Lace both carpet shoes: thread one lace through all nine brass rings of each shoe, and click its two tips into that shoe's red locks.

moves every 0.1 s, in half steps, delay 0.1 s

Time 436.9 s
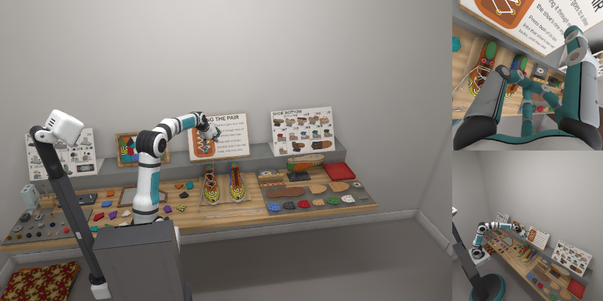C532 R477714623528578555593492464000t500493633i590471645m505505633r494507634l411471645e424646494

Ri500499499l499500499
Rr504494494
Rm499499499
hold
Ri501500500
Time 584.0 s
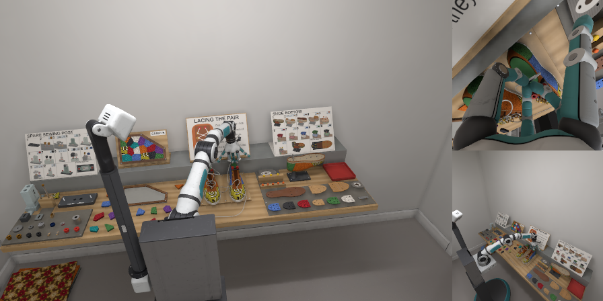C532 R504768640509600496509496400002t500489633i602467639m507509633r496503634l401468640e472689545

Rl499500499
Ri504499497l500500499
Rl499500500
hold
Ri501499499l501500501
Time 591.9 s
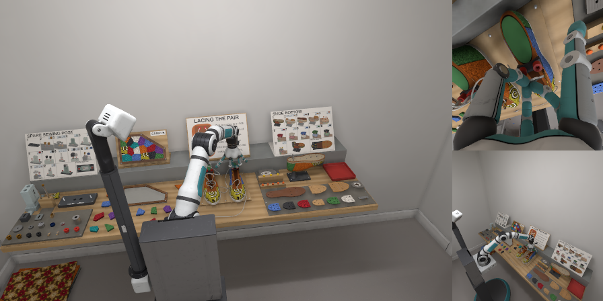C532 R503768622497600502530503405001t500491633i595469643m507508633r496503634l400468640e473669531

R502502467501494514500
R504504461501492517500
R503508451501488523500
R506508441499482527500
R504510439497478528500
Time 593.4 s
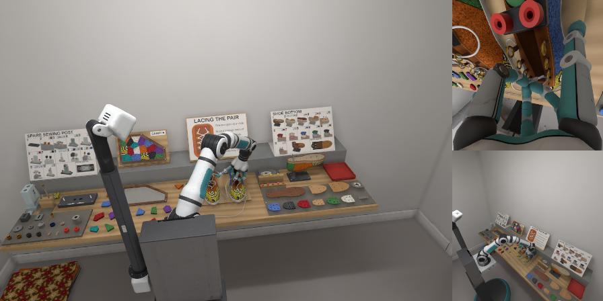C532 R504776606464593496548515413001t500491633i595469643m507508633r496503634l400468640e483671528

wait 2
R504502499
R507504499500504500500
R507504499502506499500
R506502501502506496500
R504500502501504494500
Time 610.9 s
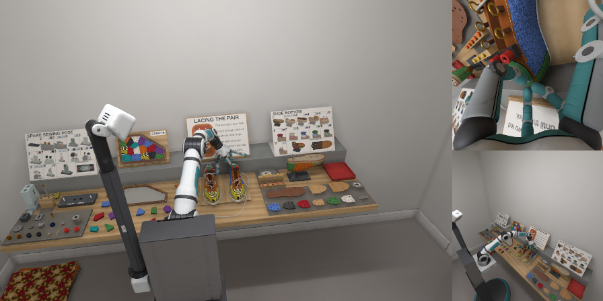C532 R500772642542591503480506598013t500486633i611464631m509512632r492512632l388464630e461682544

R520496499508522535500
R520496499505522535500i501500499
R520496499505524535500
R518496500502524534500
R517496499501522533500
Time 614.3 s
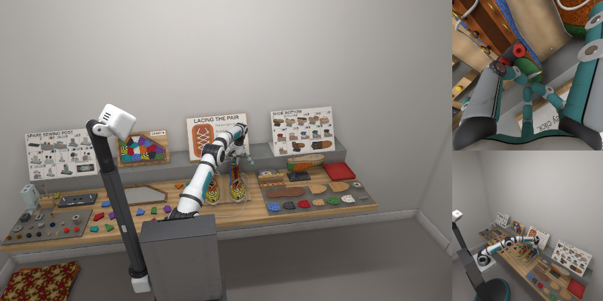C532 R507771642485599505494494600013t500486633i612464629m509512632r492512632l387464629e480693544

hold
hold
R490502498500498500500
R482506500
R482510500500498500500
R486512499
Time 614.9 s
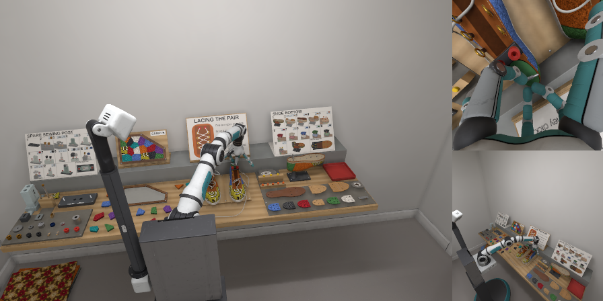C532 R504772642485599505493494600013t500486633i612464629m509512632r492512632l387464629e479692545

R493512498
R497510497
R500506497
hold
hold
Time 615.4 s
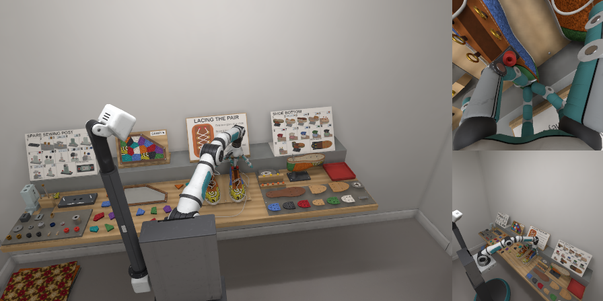C532 R503775642485599505493494600012t500487632i612464629m509512632r492512632l387464629e478693545

Rt500498501
Rt500500501m499499500r501499500
Rt500503501m497497500r503496500
hold
Rt500503501m497496500r503496500
Rt500503502m497496500r503496500
Rt500499501m499500499r501499499
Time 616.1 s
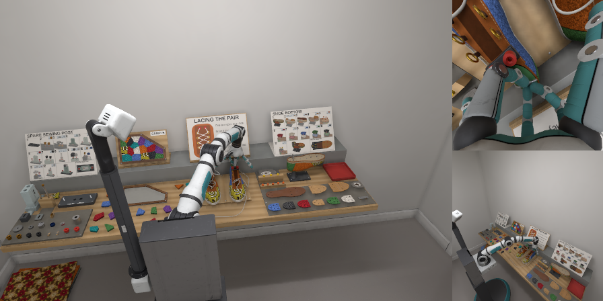C532 R503775642485599505493494600005t500491632i612464629m507509633r494508633l387464629e478693545

Rt500501499i499500501m498499497r502498497l502500502
Rt500502497i496501504m498498496r502497496l505501505
Rt500502499i494502505l506502505
R499492498i494502505m497497498r503497498l506502505
R499482498t500502499i494502505l506502505
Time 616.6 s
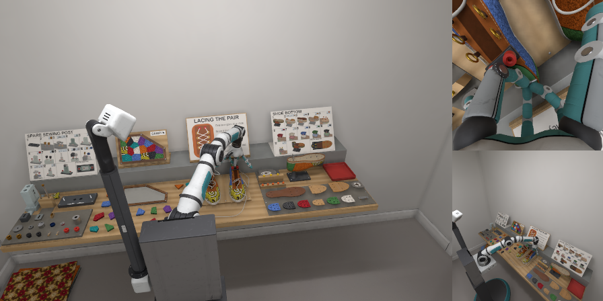C532 R503775642485599505493494600004t500491631i609465632m507509632r494508633l391464633e478693545

R499474498t500503498i494502505r503497497l506502505
R499470496i494502504l506502505
R499472496i494502504m497497497r503497497
R500476497i493502504
Ri493502504
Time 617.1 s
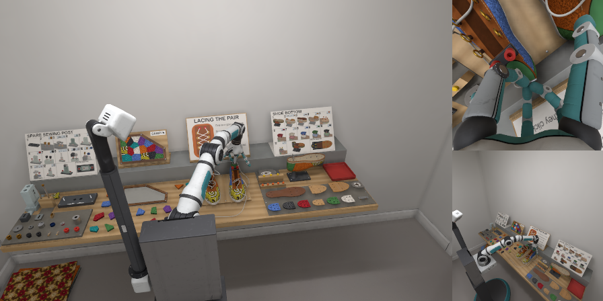C532 R503769642485599505493494600004t500491632i599468640m507508633r494508633l400467640e478691544

R500494497i493502504
Ri494502503
hold
R500496497
R503488497500500497500
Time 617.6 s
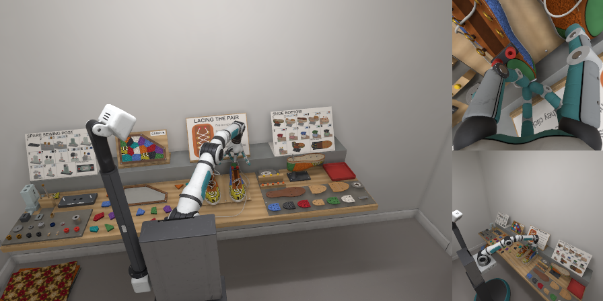C532 R503768642485599505493494600004t500491632i591471644m507508633r494508633l400467640e478691544

R506480498
R512480495499500496500
R521488493496500493500
R523492494498500491500
R522494495498500491500
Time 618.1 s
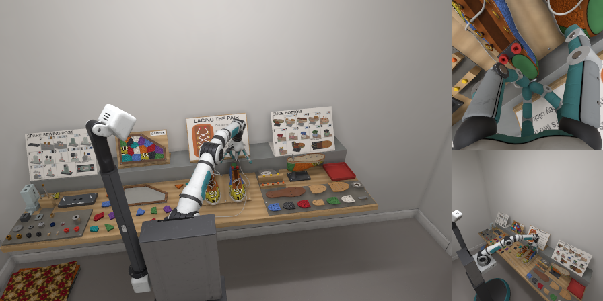C532 R506765641489599504493496600004t500491632i590471644m507508633r494508633l400467640e478691544

R521492493498500491500
R517498496498502494500
R506506501499502496500
R489518506500500497500
R475528508
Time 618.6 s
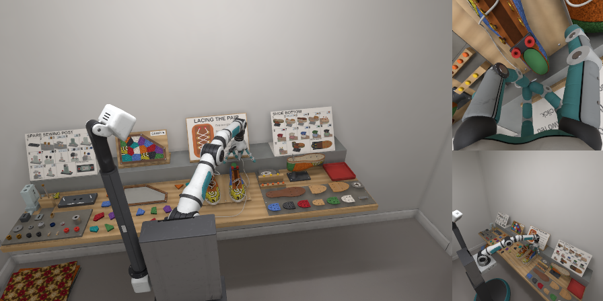C532 R511765641495600502493498600004t500491632i590471644m507508633r494508633l400467640e478693545

R471534506
R473532502
R476528496
R481518495
R485510494i499500501m498498498r502498498
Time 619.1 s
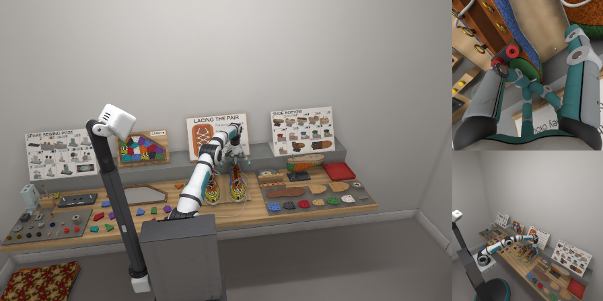C532 R504774643495600502493498600004t500491632i590471644m507508633r494508633l400467640e475692546

R491504495t500501499i499500500m499499499r501499499
Rt500499500i500500499m500501500r500501500
Ri501500500
Rt500499500i501500500m501501500r499501500
Rt500498500m501501500r499501500
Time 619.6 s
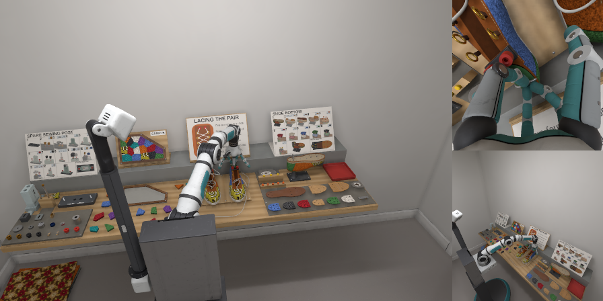C532 R502775642495600502493498600006t500490632i590471644m508509633r493508633l400467640e475692546

Rt500496501i510497494m501502500r498503500l494498495
Ri513496492l491497493
Ri513496492m500502500l493498495
Ri511496492
R499496498t500499500i508497494l495499496
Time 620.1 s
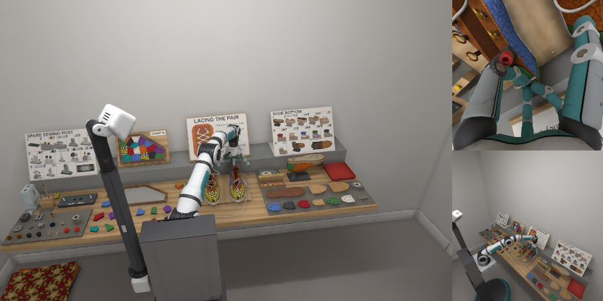C532 R503775642495600502493498600012t500486632i603467637m508511633r491511633l394465635e475692546

R500486497l495498496
R502478496500502500500i503499498
R506480498499510498500i502499498l497499497
R513488500499518498500i502500498
R516494500500524500500i502500498l497499497
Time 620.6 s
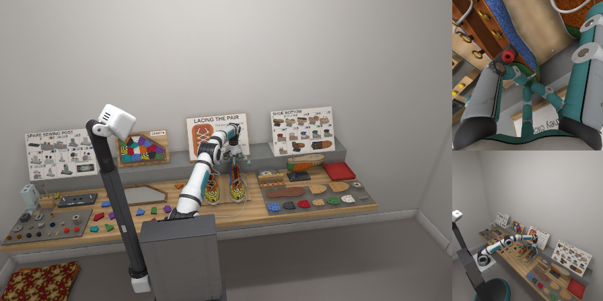C532 R503772642496600502498498600013t500486632i610464632m508512633r491511633l390464632e475692546

R514498499500524500500i504499496l497499497
R509498498500514500500i504499496
hold
R499498498500502500500l497499497
hold
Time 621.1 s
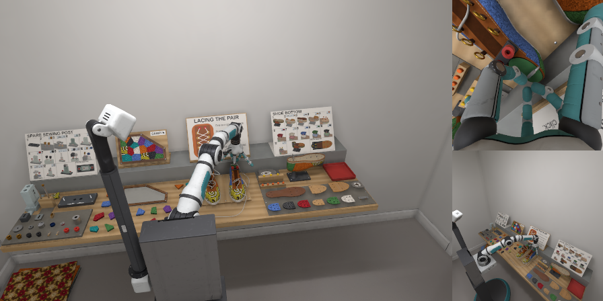C532 R506771643496600502511498599013t500486632i610465632m508512633r491511633l390464632e476693546

Ri504498496l497499497
R500498497
hold
Ri502500498
Ri501500499
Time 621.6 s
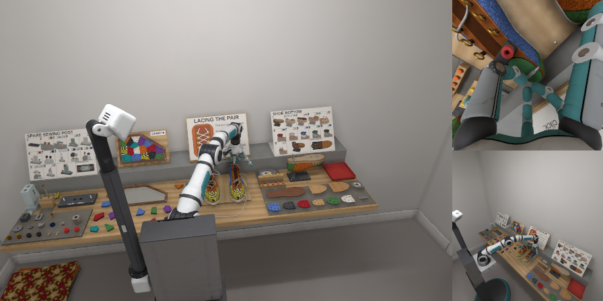C532 R506772643496600502512499599013t500486632i613463629m508512633r491511633l389464631e476693546

R496500495500506500500
R495504494498514501500
R495510494498514501500
R498514494500510500500
R499512496
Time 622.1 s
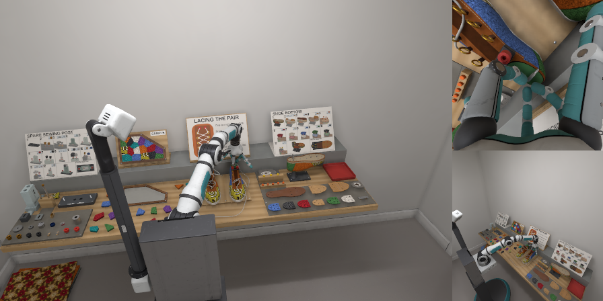C532 R505773642496600501520500598013t500486632i612464630m508512633r491511633l389464631e476693546

R500510497
hold
hold
Rt500499501
hold
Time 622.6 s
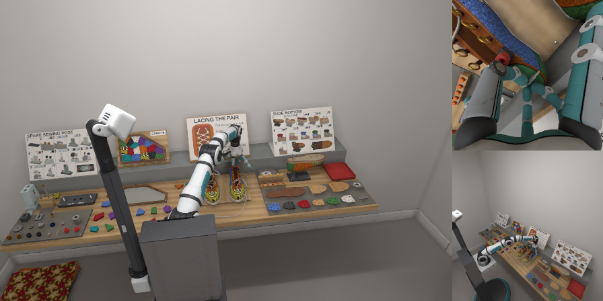C532 R505775642496600501521500598012t500487632i612464630m508512633r491511633l389464631e476693546

Rt500498502
Rt500502501i501499499m498497500r503497499l498500498
Rt500504501m497496500r504496500
Rt500504501m497496500r504496500
Rt500504501i501500499m497495500r504496500l498499498
Rt500499501m499499500r505494501
Rm499500499
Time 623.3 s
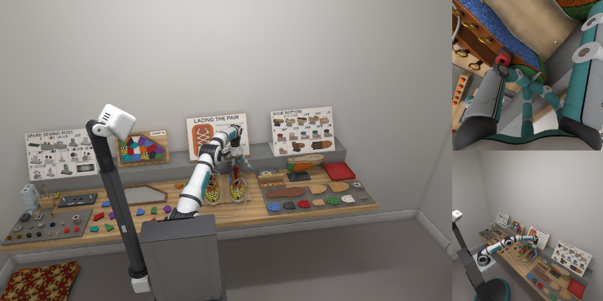C532 R505775642496600502521499598004t500491633i612463630m507508634r494508634l390465632e476693546

Rr506494499
Rt500501499m497499498r503498498
R496504495t500504497i501500499m496497497r503498496l499500499
R496504495498500501500t500505496i497501502m495495496r504496495l503501503
R497498497i494502505l506502505
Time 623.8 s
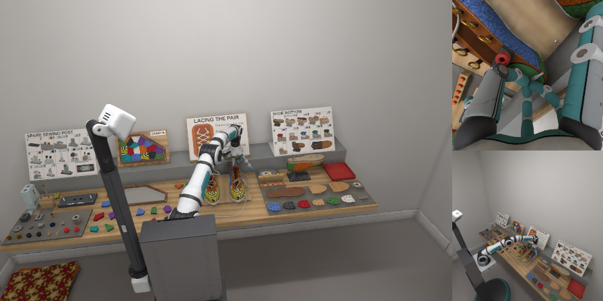C532 R505775642496600502521499598001t500491632i610464631m507508633r496504634l389464631e476693546

R497488497i493502505r504496496l507502506
R497478497i496501503l506502505
R500470497t500504498i498500501m496497497r504497497
R500472497t500502499i502499498m497498498r503498498l501500500
R500476497i505499496l498499499
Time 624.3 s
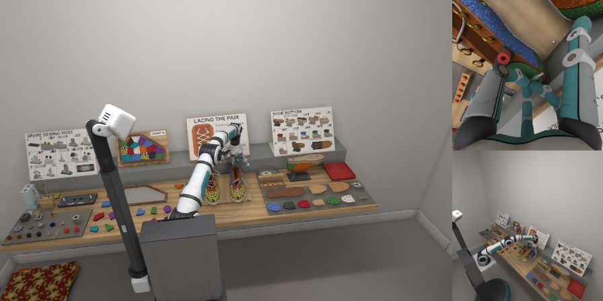C532 R505771642495600501521499598001t500491633i598468641m507507633r496504635l398467638e476692545

R499482498i507498495l497499497
Ri508498494l495498496
R499496496l498499499
Rl502501501
Rl500500499
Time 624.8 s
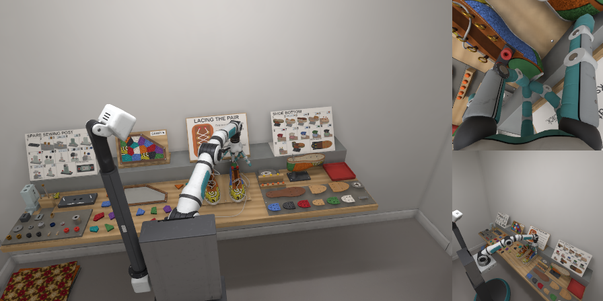C532 R505768642495600501521500598001t500491633i602467639m507507633r496504635l395466636e476691545

R501494494502500499500
R501486492504500499500i505498496l495498496
R503482482510498497500
R507490468516496494500
R508496457522494492500r503498497
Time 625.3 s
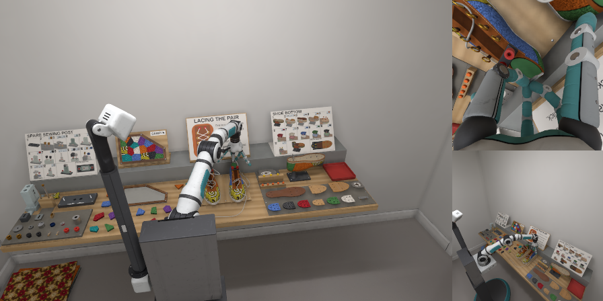C532 R506766640497600506520494598001t500491633i604466637m507507633r496504635l397466638e475680539

R509500445524492491500t500503498i501500499m496497497r503497497
R510502440525488490500r504497496l498500499
R511504444521488491500i499500501l499500500
R508504457515492493500t500502498i501500499m497498497r503498497l499500499
R506504464512492493500i503499498m497498498l499500499
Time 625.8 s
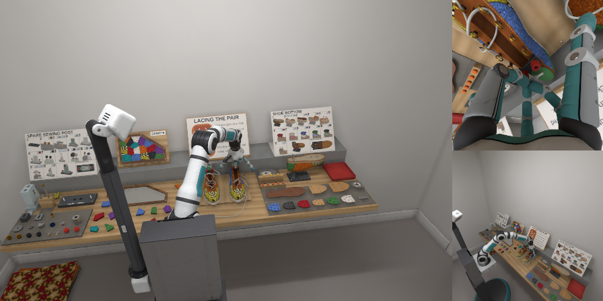C532 R509767628504597526511474596001t500491633i603467638m507507633r495504635l396466637e473663525

R506502464512492493500l498499498
R507502452514494489500i500500499
R511504441517498486500i500500499
R509506445516504484500i499500500l496499497
R507508455514508486500i498501502
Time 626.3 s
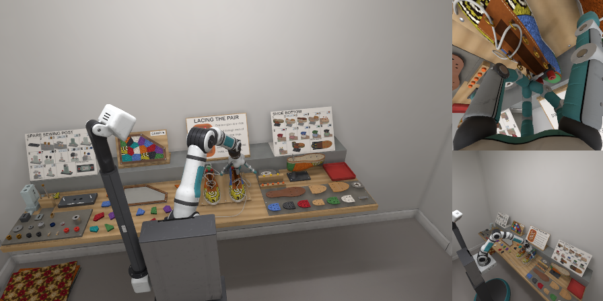C532 R511768617511592539502461592001t500491632i604467637m507507633r495504635l398467639e470654514

R502514477510506490500
R497518497505504493500l497499497
R494520508
R493518511i500500499
R496512508
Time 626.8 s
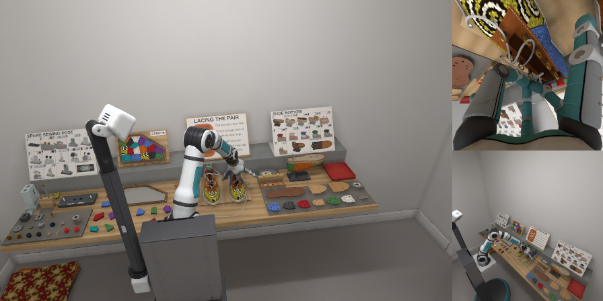C532 R511773613520587545503454589001t500491632i602467639m507507633r495504635l397467638e469653513

Ri500499500
hold
hold
hold
R496500498i500500499
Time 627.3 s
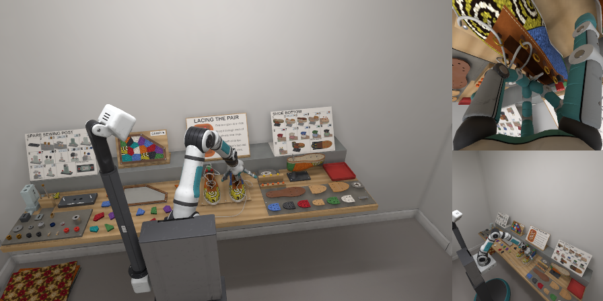C532 R511774614520587545503454589001t500491632i602466638m507507633r495504635l398467638e469654514

R490502498501498502500i501500499
R489502499503496503500i500501500
R492500499505496503500
R494500499505496506500
R496502498506494508500
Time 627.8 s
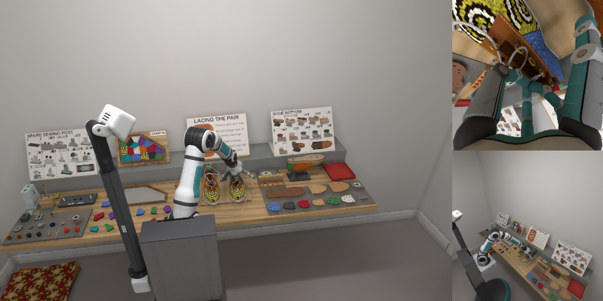C532 R509775614517586547502452588001t500491632i601467638m507507633r495504635l398467638e469653513

R497502500506492508500
R497500500508494506500
R497500500508494506500
R499500498506492508500
R499500498506492508500
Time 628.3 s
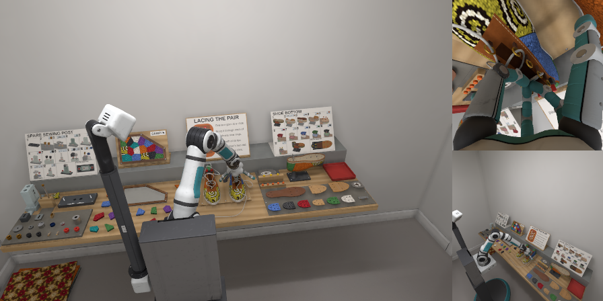C532 R508775614508584553500446584001t500491632i601468638m507507633r495504635l398467638e471654513

R497500500506494508500
R497502500506494508500
R497500500506494508500
R497500500506492508500
R497500500509492508500
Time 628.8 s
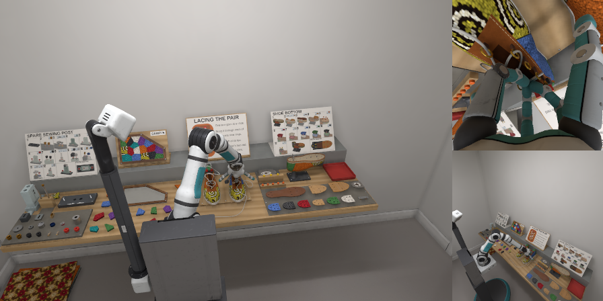C532 R507776615500582558499442582001t500491632i601468638m507507633r495504635l398467638e473654513

R499500498509494508500
R496498498506494508500
R496498498505494509500
R497500500506494508500
R496500498506494508500
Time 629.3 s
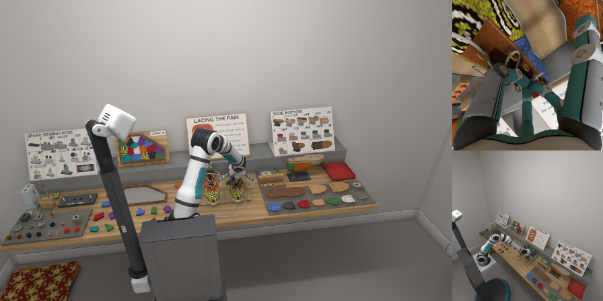C532 R506776615489577563499436577001t500491632i601468638m507507633r495504635l398467638e476656513

R495500497508494509500
R496498498506494511500
R496498498505496509500
hold
R497500497501498502500
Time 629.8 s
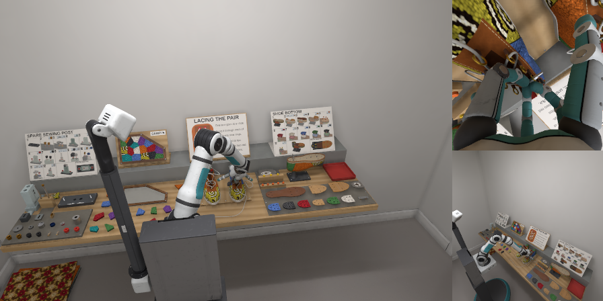C532 R505776615481573566500433574001t500491632i601468638m507507633r495504635l398467638e479657514

hold
R499498498
Ri500499500l496499497
Rt500500499i503499498m498499498r501500498l493498494
Rt500497500i508497494m500502499r498504498l495498496
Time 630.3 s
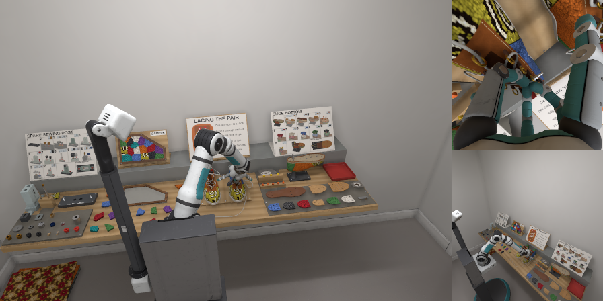C532 R505776615481573566500433574001t500491632i602467638m507507633r495504635l397467638e479657514

Rt500495500i510497491m501504499r496508499l490496491
Ri508497493r497507499
Rl493498494
R500496497
R500486497499500498500
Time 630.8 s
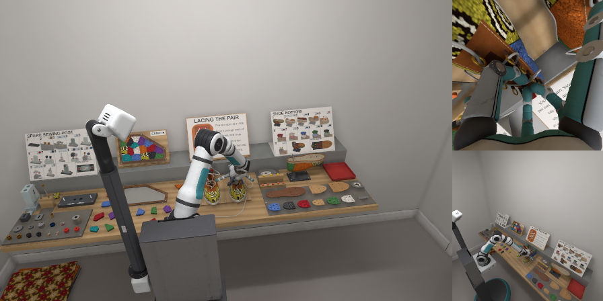C532 R505776615481573566500433574012t500486632i613463629m508511632r491511633l388463630e479657514

R497478497498502494500
R496476495493502488500
R495480494486502483500
R496484495483500480500
R496488495482500478500
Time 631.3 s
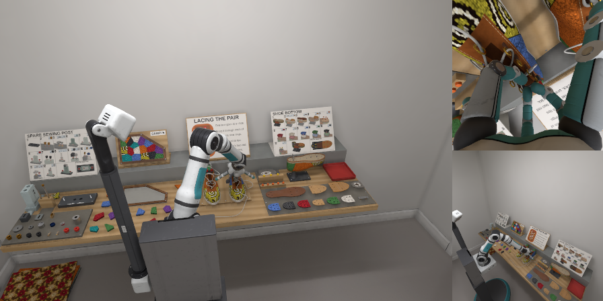C532 R504772615489579560495439579013t500486632i613463629m508511632r491512633l387463629e475654511

R496490495481500477500
R496490495481500477500
R496492495481500477500
R495492497482500478500
R495494497484500477500
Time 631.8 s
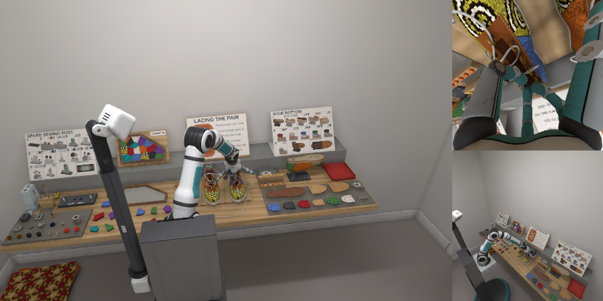C532 R503770614507589545482457589013t500486632i613463629m508511632r491512633l387463629e468652511

R495494497481500477500
R496494498477498472500
R494496499474496469500
R492498499471496465500
R487498500464494460500
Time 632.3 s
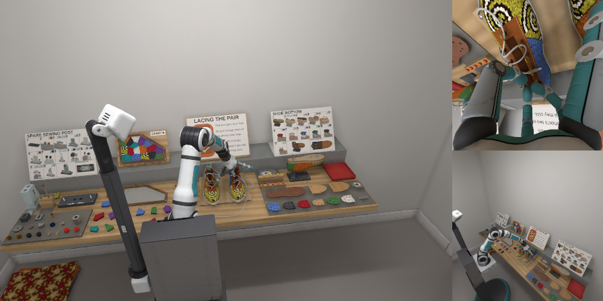C532 R502769613527592528473479594013t500486632i613463629m508511632r491512633l387463629e464653514

R485498504460492455500
R481502505457490455500
R478506508459490456500
R479508507465490464500
R483508504474492472500
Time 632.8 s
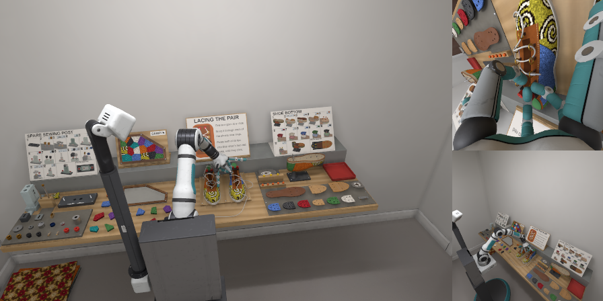C532 R498770614562578498466530589013t500486632i613463629m508511632r491512633l387463629e454665531

R488506502482494481500
R490506500488496489500
hold
hold
hold
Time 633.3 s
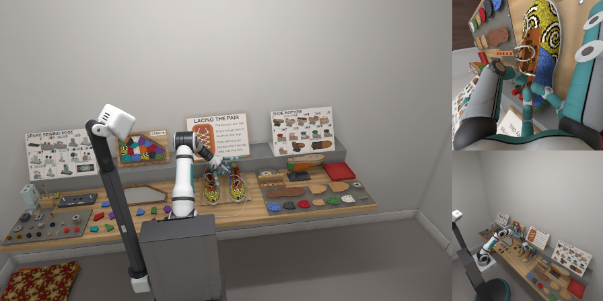C532 R496771615570571493466541585013t500486632i613463629m508511632r491512633l387463629e451669535

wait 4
R503500497
hold
hold
hold
R503504497499504506500
R503508497497508513500
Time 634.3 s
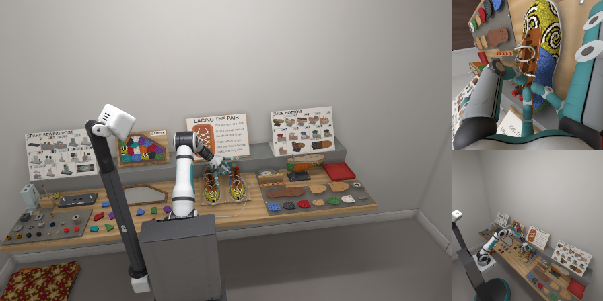C532 R496772615570571493466541585013t500486632i613463629m508511632r491512633l387463629e451669535

R506512498496510517500
R507514496494510518500
R509518495495508512500
R511520494
R509518495
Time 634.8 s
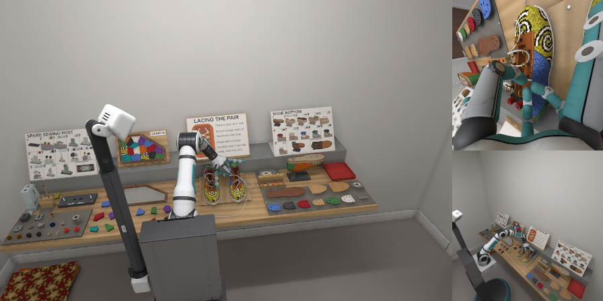C532 R497776614559579484468541586013t500486632i613463629m508511632r491512633l387463629e455672538

R509512498501500502500
R506506498
hold
hold
Rt500501500m499499500r500499500
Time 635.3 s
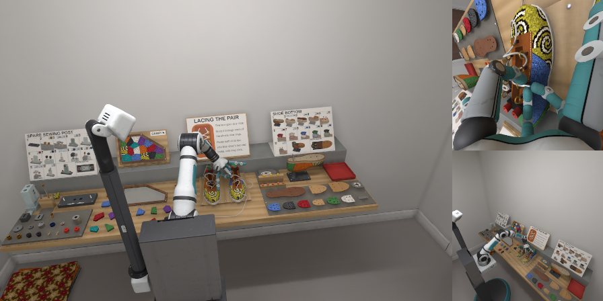C532 R499779614558580485468540586012t500486632i613463629m508511632r492512632l387463629e455673538

Rt500505500m497496500r502496500
hold
Rt500505500m497496500r503496500
Rt500505500m497496500r504496500
Rt500501500m496495501r504496500
Rt500501499m498499498r502499498
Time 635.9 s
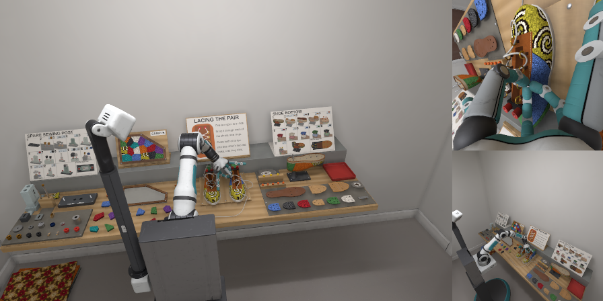C532 R499779614558580485468540586003t500492633i613463629m507507634r493508634l387463629e456673538

Rt500503497i498501502m497498496r503498496l501500501
Rt500506495i495502505m496497494r504497495l504501504
Ri494502505m495496495r504496496l507502506
Ri494502505l507502506
Rt500503499i494502505m496497497r503497498l506502505
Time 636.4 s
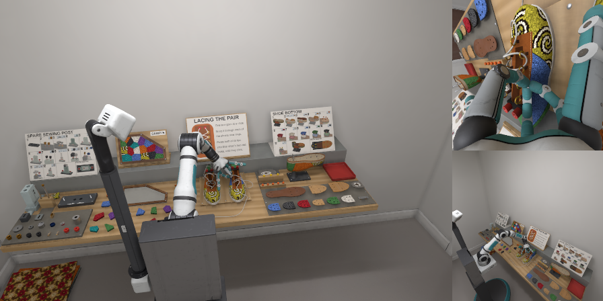C532 R499779614558580485468540586001t500493632i607465635m506506633r494507633l393465634e456673538

Ri494502505l506502505
Rt500503498i494502505r503497497l506502505
Ri497501502l504501503
R499498498
R492500496500494500500
